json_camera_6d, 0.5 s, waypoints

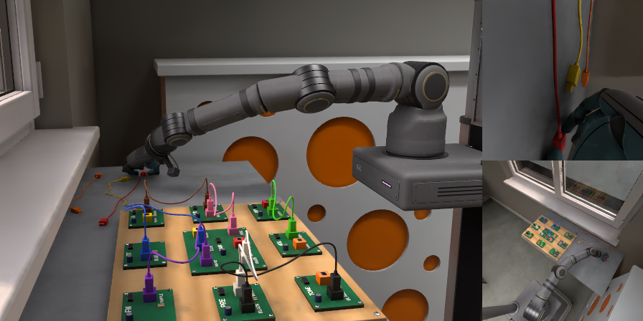R -247 35 1365, 2 50 86, -100 0 2, 12, tips 14 22 90, 14 57 92, 5 36 62. Base. Camera 1133, -1 -98 -22
{"arm": {"position": [-0.247, 0.035, 1.365], "rotation": [-0.009, 0.864, -0.503, -1.000, 0.003, 0.022], "gripper": 0.012, "thumb": [0.014, 0.022, 0.090], "index": [0.014, 0.057, 0.092], "middle": [0.005, 0.036, 0.062]}, "base": [0.000, 0.000, 0.000]}

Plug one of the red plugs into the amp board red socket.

{"arm": {"position": [-0.247, 0.037, 1.366], "rotation": [-0.006, 0.864, -0.503, -1.000, 0.005, 0.020], "gripper": 0.004, "thumb": [0.015, 0.028, 0.090], "index": [0.015, 0.051, 0.092], "middle": [0.005, 0.036, 0.062]}, "base": [0.000, 0.000, 0.000]}
